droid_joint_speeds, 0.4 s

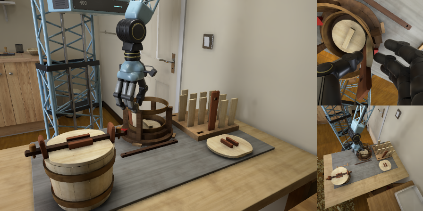R joints -18 69 -32 122 101 34 -14, 528 -86 176, 0 6 -100, 10 -99 -6, 21, tips 0 -26 174, 30 37 178, 0 17 176, -30 36 178. Torso joints 865. Base. Camera 1130 -681 471, -59 73 -34, 77 63 3

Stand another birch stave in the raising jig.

[0.00, 0.00, 0.00, 0.00, 0.00, 0.00, 0.00, 0.80, 0.000, 0.000, 0.003, 0.000, 0.000, 0.000, 0.000, 0.013, 0.003, 0.000, 0.000, 0.000, 0.000, 0.000, 0.000, 0.000]
